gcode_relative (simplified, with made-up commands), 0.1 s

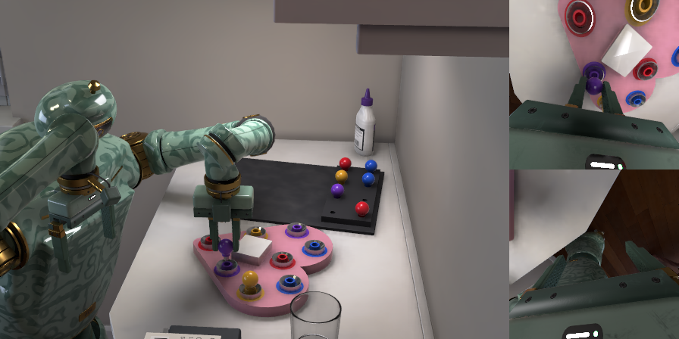R 369 -184 159, 0 0 -100, 0 -100 0, 110. L 521 36 84, 1 1 -100, 92 39 1, 29. Base. Camera 1093 -946 808, -41 80 -44, 89 46 -1

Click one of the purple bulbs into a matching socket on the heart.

T2 G91 G1 X0.8 Y0.8 Z-3.7 A0.0 B0.0 C0.0 S16.9
